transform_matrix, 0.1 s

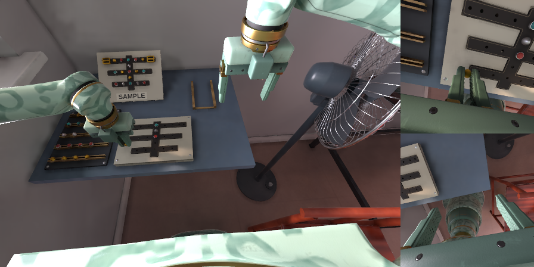R 421 -127 242, 0 0 -100, 0 -100 0, 90. L 431 216 55, 1 -1 -100, 0 -100 1, 10. Base. Camera 148 -5 504, 55 -4 -83, -8 -100 0
right matrix: 1.000 -0.001 -0.002 0.421 -0.001 -1.000 -0.003 -0.127 -0.002 0.003 -1.000 0.242; gripper: 0.090
left matrix: 1.000 -0.001 0.010 0.431 -0.001 -1.000 -0.008 0.216 0.010 0.008 -1.000 0.055; gripper: 0.010
base: 0.000 0.000 0.000

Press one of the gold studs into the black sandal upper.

right matrix: 1.000 -0.001 -0.003 0.421 -0.001 -1.000 -0.002 -0.127 -0.003 0.002 -1.000 0.242
left matrix: 1.000 -0.002 0.012 0.439 -0.002 -1.000 -0.012 0.168 0.012 0.012 -1.000 0.055; gripper: 0.000
